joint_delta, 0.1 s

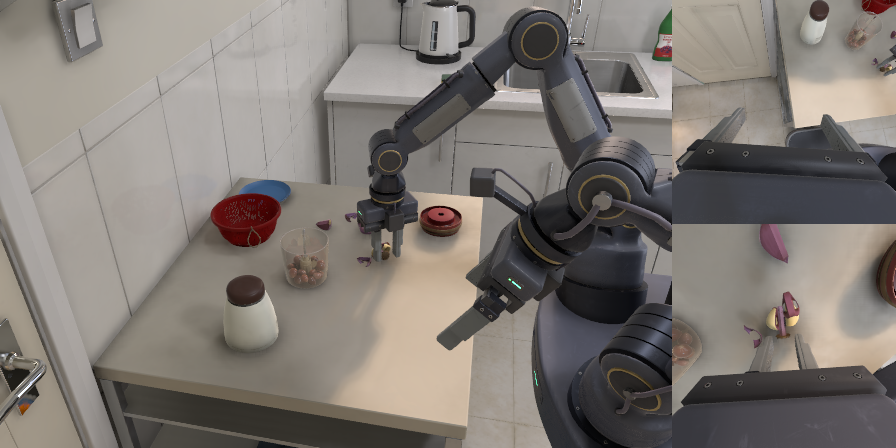R joints -24 35 -19 99 -11 51 73, 469 -157 904, 0 0 -100, -85 -53 0, 31. L joints -35 -35 -15 116 -31 72 6, 310 283 1150, 53 -12 -84, -21 -98 0, 110. Torso joints 484. Base. Camera 315 846 1610, 21 -82 -53, -97 -23 -3

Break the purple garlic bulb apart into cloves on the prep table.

R504506500503500489498500 B500500500
